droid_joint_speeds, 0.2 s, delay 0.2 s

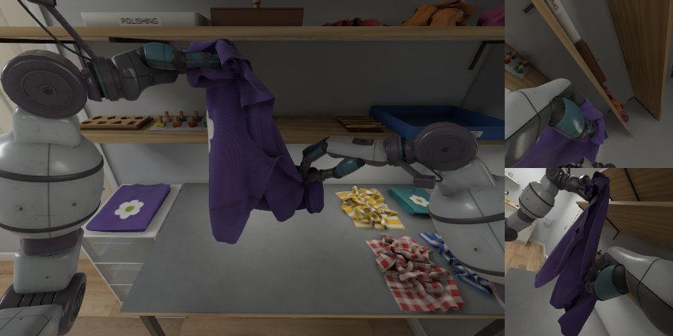R joints 48 43 -7 125 83 -73 -11, 605 -167 1223, 26 40 -88, 48 74 47, 0, tips 23 68 148, 31 87 154, 5 87 153. L joints 63 27 -5 128 71 -69 95, 592 67 1495, -2 -100 0, -100 2 1, 0, tips 24 -46 154, 30 -65 156, 11 -61 155. Torso joints 523. Base. Head 0 32. Camera 173 0 1520, 85 0 -52, 0 -100 0

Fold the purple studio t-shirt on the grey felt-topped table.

[0.00, 0.00, 0.00, 0.00, 0.00, 0.00, 0.00, 1.00, 0.000, 0.000, 0.000, 0.000, 0.000, 0.000, 0.000, 0.000, 0.000, 0.00, 0.00, 0.00, 0.00, 0.00, 0.00, 0.00, 1.00, 0.000, 0.000, 0.000, 0.000, 0.000, 0.000, 0.000, 0.000, 0.000, 0.000, 0.000, 0.000, 0.00, 0.00, 0.00]
